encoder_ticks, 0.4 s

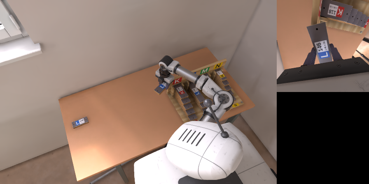R joints 71 108 -89 100 -72 88 93, 715 -171 207, 0 0 -100, -90 -43 0, 45. Torso joints 687. Base. Camera 54 216 1322, 51 -16 -84, -37 -93 -5
2861,3280,1039,3186,1230,3049,3108,45,687,0,0,2048

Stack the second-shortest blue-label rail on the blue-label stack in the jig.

2939,3260,1060,3174,1211,3078,2830,35,687,0,0,2048
